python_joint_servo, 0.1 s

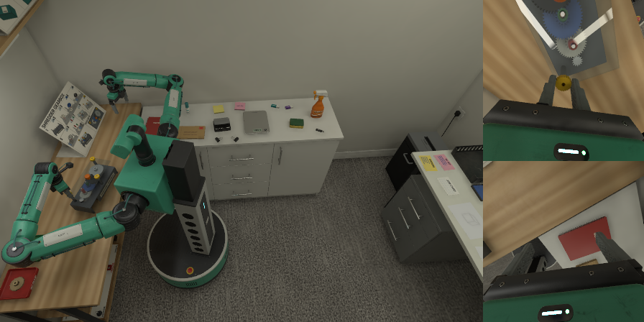R joints 114 79 -90 111 -77 111 -141, 457 -463 214, 1 0 -100, -8 -100 0, 110. L joints 100 42 -85 117 102 -97 -45, 482 144 142, 0 -1 -100, -85 53 0, 27. Torso joints 518. Base. Camera -552 720 1406, 13 -60 -79, -98 -20 0
right.servo_j([1.998, 1.379, -1.564, 1.932, -1.337, 1.930, -2.469])
right.gripper.move(0.110)
left.servo_j([1.737, 0.725, -1.475, 2.051, 1.781, -1.685, -0.784])
left.gripper.move(0.027)
torso.move(0.518)
base.move(0.000, 0.000, 0.000)

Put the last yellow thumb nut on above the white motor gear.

right.servo_j([1.996, 1.378, -1.565, 1.933, -1.339, 1.928, -2.468])
left.servo_j([1.714, 0.725, -1.456, 2.060, 1.753, -1.703, -1.279])
left.gripper.move(0.000)
torso.move(0.519)
